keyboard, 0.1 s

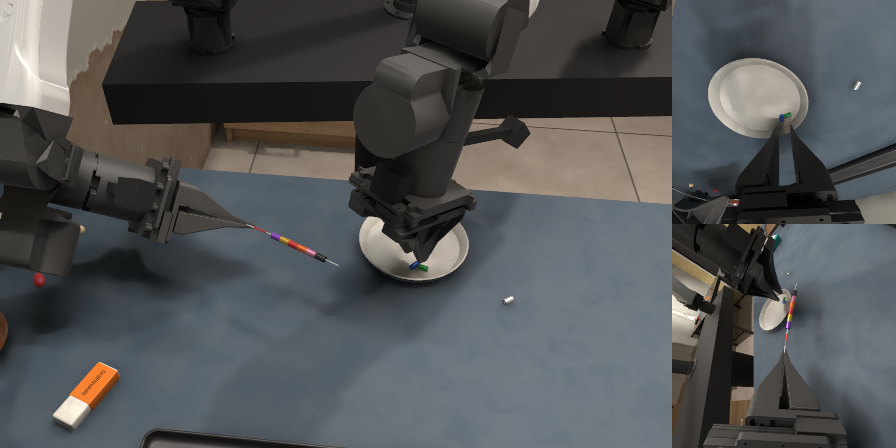R -91 454 467, 85 49 18, -27 71 -65, 0. L 88 489 467, -22 96 -20, 67 0 -74, 16. Camera 525, 0 70 72, 100 -1 0

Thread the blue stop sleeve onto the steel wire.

L> f3 w1
